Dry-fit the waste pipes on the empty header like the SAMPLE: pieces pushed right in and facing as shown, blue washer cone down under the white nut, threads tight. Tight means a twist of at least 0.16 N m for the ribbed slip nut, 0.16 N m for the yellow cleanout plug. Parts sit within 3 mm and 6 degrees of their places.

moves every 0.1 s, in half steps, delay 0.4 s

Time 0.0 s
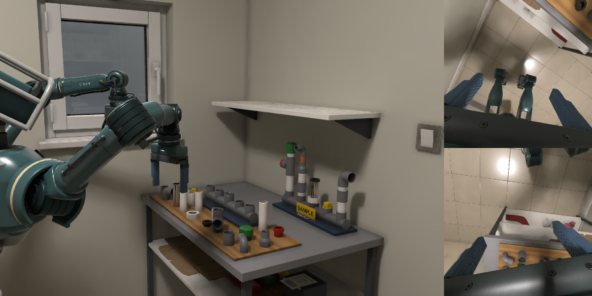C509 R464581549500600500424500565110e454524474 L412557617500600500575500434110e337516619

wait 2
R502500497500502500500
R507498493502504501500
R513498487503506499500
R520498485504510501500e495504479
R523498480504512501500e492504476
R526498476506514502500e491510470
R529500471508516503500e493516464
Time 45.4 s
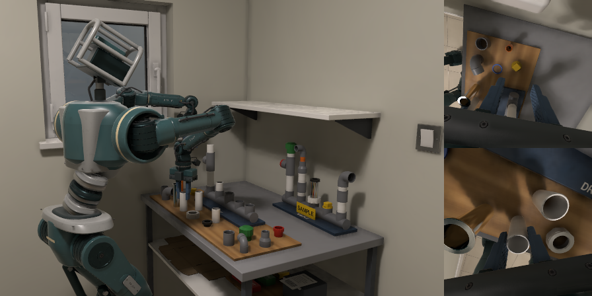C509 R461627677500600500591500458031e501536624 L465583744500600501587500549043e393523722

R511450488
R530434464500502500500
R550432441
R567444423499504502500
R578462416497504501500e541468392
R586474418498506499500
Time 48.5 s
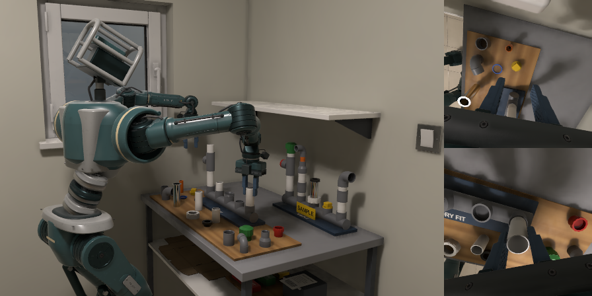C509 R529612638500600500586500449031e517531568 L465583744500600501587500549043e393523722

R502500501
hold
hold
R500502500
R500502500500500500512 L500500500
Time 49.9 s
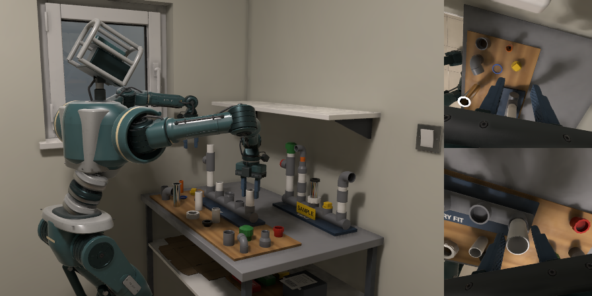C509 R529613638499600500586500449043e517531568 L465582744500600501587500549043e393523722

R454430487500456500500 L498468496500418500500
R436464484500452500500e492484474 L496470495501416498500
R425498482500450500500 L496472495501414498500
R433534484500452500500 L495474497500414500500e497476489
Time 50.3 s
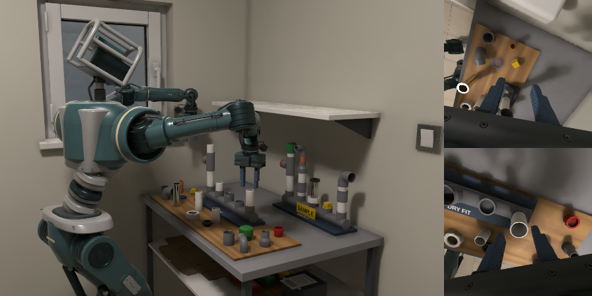C509 R527598638500600500591500458048e516527564 L465572744500600500568500573043e393518720

R448560486499458502500 L496476495500414500500e500476488
R468566491499470502500 L496474495500414500500e497476489
R484556495500480500500 L494476494500414500500
R494536499 L494476494500414500500
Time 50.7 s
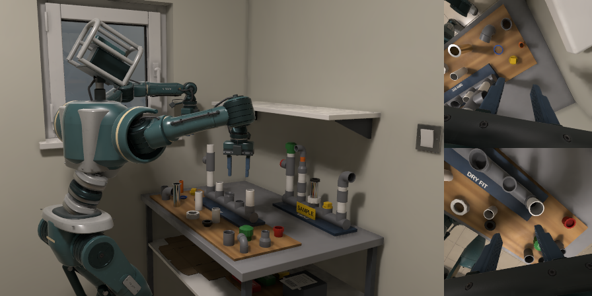C509 R514593634501600501600499492054e515526559 L464566743500600500513500599043e392513719

L493476492501414498496
R500502500500500500500 L492474493501414498500
L491474492500416500500
L490474490500416500500
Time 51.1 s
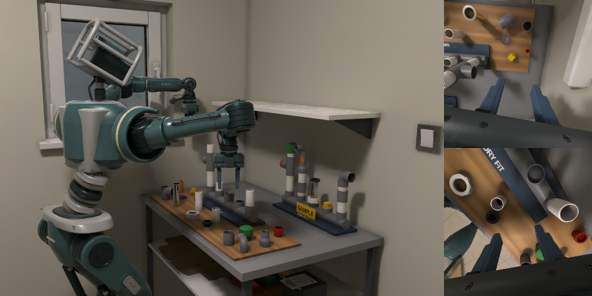C509 R508605633500600500599500513054e516529561 L463561742500600500452500588043e391509717

L489472487500418500500e490484494
L486470488500432500500
L486472488500448500500
L492482491500470500500
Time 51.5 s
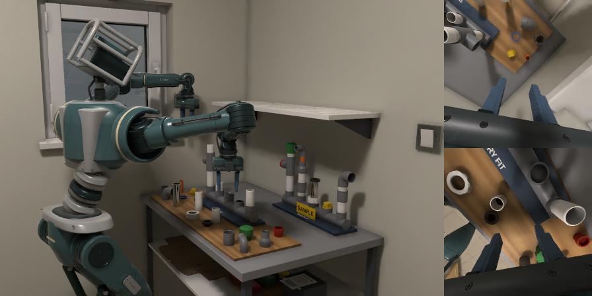C509 R507606633500600500599500513054e516529561 L461556740500600500413500550039e390505715

hold
hold
hold
hold
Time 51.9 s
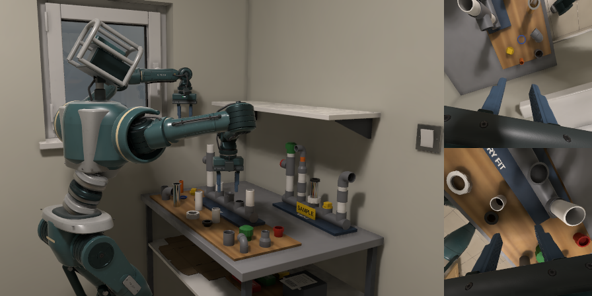C509 R507606633500600500599500513054e516529561 L458549737500600501400500499039e387501714

B500499499
B499495497
R500500500 L500500500 B497489494
B495482490
B493476487
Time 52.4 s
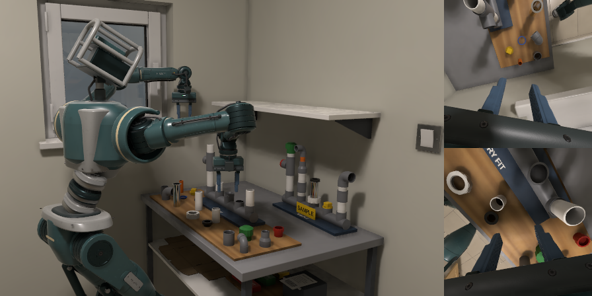C509 R508606633500600500599500513054e516530560 L458549737500600501400500497039e387501714

B492471484
B491468482
B490466480
B489465480
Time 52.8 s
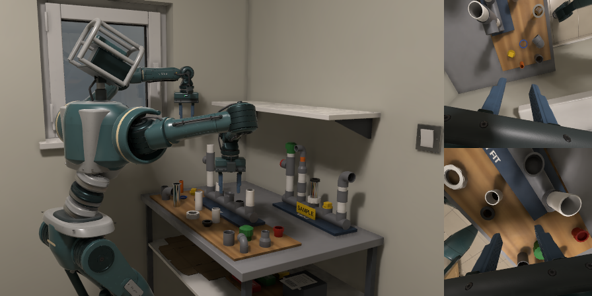C509 R511606625500600500599500511054e518529551 L464549731500600500400500500039e393501708

B490465481
B491467482
B492471483
B492475485
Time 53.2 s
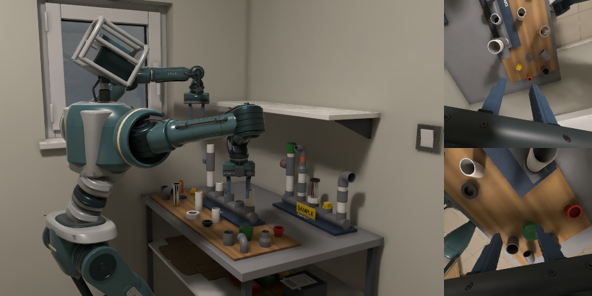C509 R519606606500600500600500505054e522529531 L477549714500600500400500505039e406501694

B494480489
B496486492
B498493496
hold
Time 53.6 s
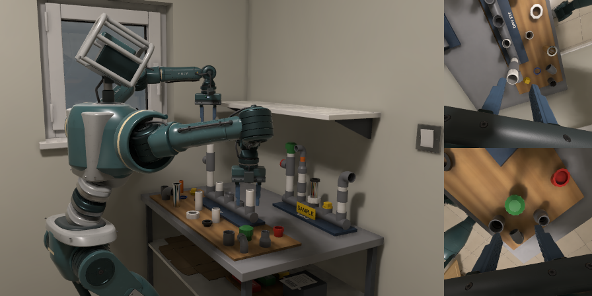C509 R525606587500600500600500500054e524530513 L490549697500600501401500510039e417501682

hold
hold
hold
hold
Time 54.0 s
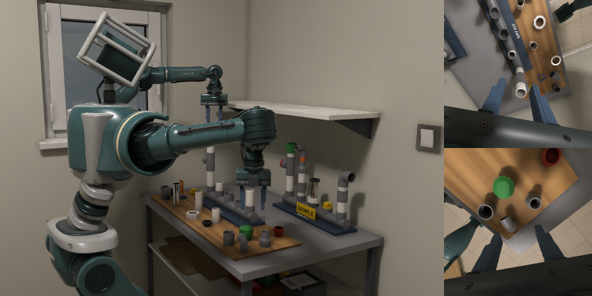C509 R527606580500600500600500498054e525530507 L494549690500600501401500512039e420501678

hold
hold
E510506
E535520
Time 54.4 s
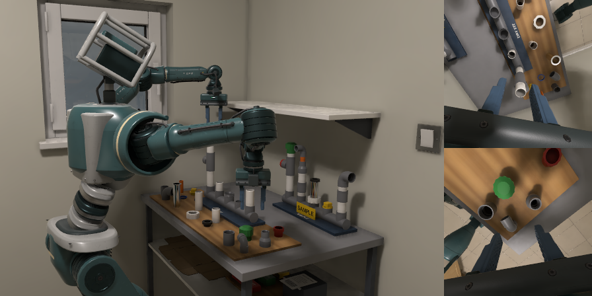C509 R527606580500600500600500498054e525529507 L494549691500600500401500512039e420501678

E568539
E596555
E608562
E600558
E572541
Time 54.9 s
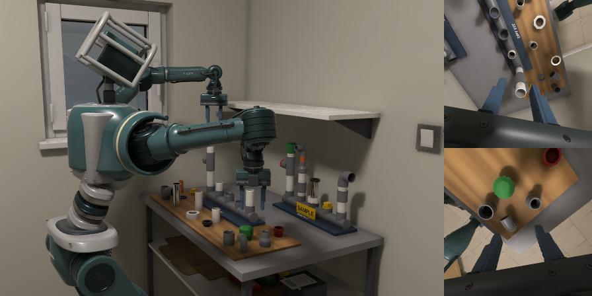C509 R527606580500600500600500498054e525529507 L494549691500600500401500512039e420501678

hold
hold
hold
hold
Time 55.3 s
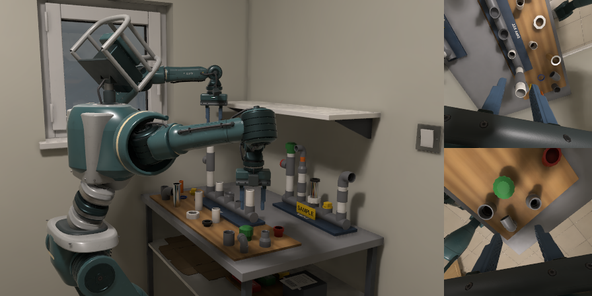C509 R527606580500600500600500498054e525529507 L494549691500600500401500512039e420501678

hold
hold
L499500503
L491496516
L481498535
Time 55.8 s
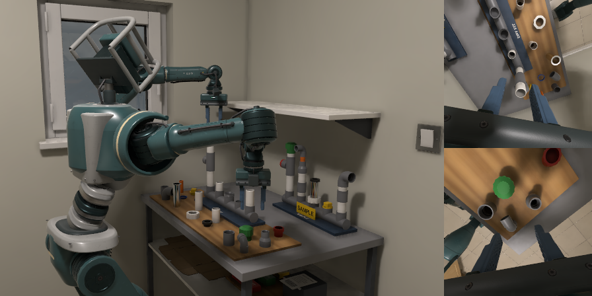C509 R527606580500600500600500498054e525529507 L494549691500600500401500512039e420501678

L468522559
L458552577e464538547
L454572585
L454578585
L455576582e468552542
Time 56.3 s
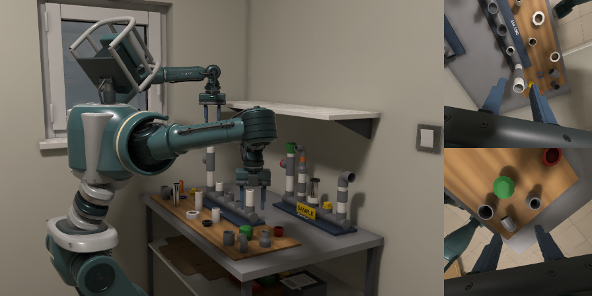C509 R527606580500600500600500498054e525529507 L490550697500600501401500512039e417502681

L455578582
L457584578
L459590572
L468600559500500500500
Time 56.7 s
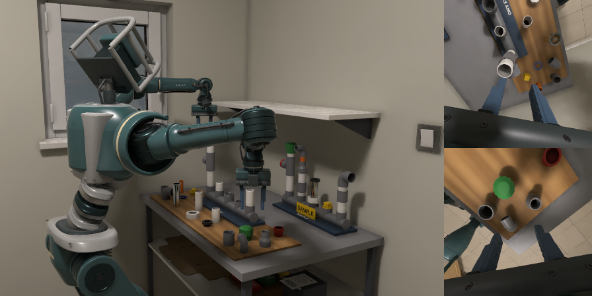C509 R527606580500600500600500498054e525529507 L481566715500600500401500512039e409513691

L475608549
L481616535
L485616525e504564512
L490618517e511568509
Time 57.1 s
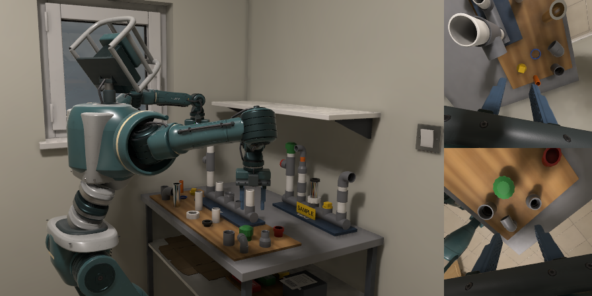C509 R527606580500600500600500498054e525529507 L472585731500600500401500512039e405524696

L494614512
L497598507
L499574503
L501540502
